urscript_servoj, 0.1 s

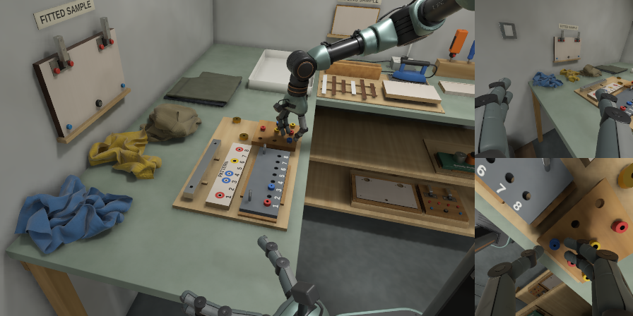R joints -20 57 96 55 -73 65, 335 -505 65, 0 0 -100, 49 -87 0, 31, tips 0 -24 145, 12 23 147, -12 24 146. L joints 5 7 86 91 -51 2, 593 102 229, 63 -77 -7, -77 -63 -5, 126, tips 0 75 145, 12 -74 147, -12 -74 147. Torso joints 855. Base. Camera 627 369 635, -10 -79 -60, -99 11 3
servoj([-0.3576, 0.9930, 1.6703, 0.9661, -1.2708, 1.1418]) # right
rq_move(193) # right
set_thumb([0.000, -0.024, 0.145]) # right
set_index([0.012, 0.023, 0.147]) # right
set_middle([-0.012, 0.024, 0.146]) # right
servoj([0.0860, 0.1242, 1.5046, 1.5875, -0.8939, 0.0286]) # left
rq_move(0) # left
set_thumb([0.000, 0.075, 0.145]) # left
set_index([0.012, -0.074, 0.147]) # left
set_middle([-0.012, -0.074, 0.147]) # left
set_torso([0.855])
set_base([0.000, 0.000, 0.0000])

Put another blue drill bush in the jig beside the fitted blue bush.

servoj([-0.3556, 0.9883, 1.6717, 0.9593, -1.2738, 1.1425]) # right
rq_move(192) # right
set_thumb([0.000, -0.025, 0.145]) # right
set_middle([-0.012, 0.024, 0.147]) # right
set_base([0.000, 0.000, -0.0001])
